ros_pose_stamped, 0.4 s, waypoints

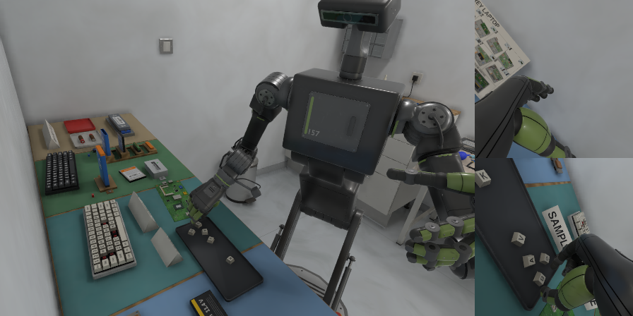R 335 -282 36, 0 -38 -93, 100 -6 3, 18, tips 15 24 125, 15 69 125, 7 44 75, -10 40 66, -22 39 60. L 524 201 433, 33 -93 -17, -92 -35 14, 96, tips 15 12 123, 21 -106 124, 4 -106 125, -13 -107 122, -28 -104 102. Base. Camera 895 165 633, -77 -45 -46, -54 84 8
right_pose: {position: {x: 0.3350, y: -0.2822, z: 0.0361}, orientation: {x: 0.715, y: 0.672, z: -0.132, w: 0.141}}
right_gripper: {position: 0.0177}
right_thumb: {thumb_x: 0.0151, thumb_y: 0.0240, thumb_z: 0.1245}
right_index: {index_x: 0.0151, index_y: 0.0695, index_z: 0.1252}
right_middle: {middle_x: 0.0066, middle_y: 0.0439, middle_z: 0.0746}
right_ring: {ring_x: -0.0100, ring_y: 0.0402, ring_z: 0.0659}
right_little: {little_x: -0.0216, little_y: 0.0389, little_z: 0.0599}
left_pose: {position: {x: 0.5239, y: 0.2008, z: 0.4332}, orientation: {x: 0.656, y: -0.395, z: 0.497, w: 0.409}}
left_gripper: {position: 0.0960}
left_thumb: {thumb_x: 0.0150, thumb_y: 0.0120, thumb_z: 0.1231}
left_index: {index_x: 0.0211, index_y: -0.1056, index_z: 0.1242}
left_middle: {middle_x: 0.0040, middle_y: -0.1062, middle_z: 0.1253}
left_ring: {ring_x: -0.0126, ring_y: -0.1069, ring_z: 0.1215}
left_little: {little_x: -0.0282, little_y: -0.1044, little_z: 0.1022}
base: {forward: 0.0000, left: 0.0000, turn_left: 0.000}

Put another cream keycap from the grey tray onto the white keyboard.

right_pose: {position: {x: 0.3357, y: -0.2838, z: 0.0353}, orientation: {x: 0.715, y: 0.672, z: -0.132, w: 0.141}}
right_gripper: {position: 0.0182}
right_thumb: {thumb_x: 0.0147, thumb_y: 0.0234, thumb_z: 0.1247}
right_index: {index_x: 0.0151, index_y: 0.0702, index_z: 0.1257}
right_middle: {middle_x: 0.0065, middle_y: 0.0434, middle_z: 0.0741}
right_ring: {ring_x: -0.0100, ring_y: 0.0402, ring_z: 0.0656}
right_little: {little_x: -0.0214, little_y: 0.0388, little_z: 0.0600}
left_pose: {position: {x: 0.5240, y: 0.2009, z: 0.4330}, orientation: {x: 0.656, y: -0.394, z: 0.497, w: 0.409}}
base: {forward: 0.0001, left: 0.0000, turn_left: 0.000}
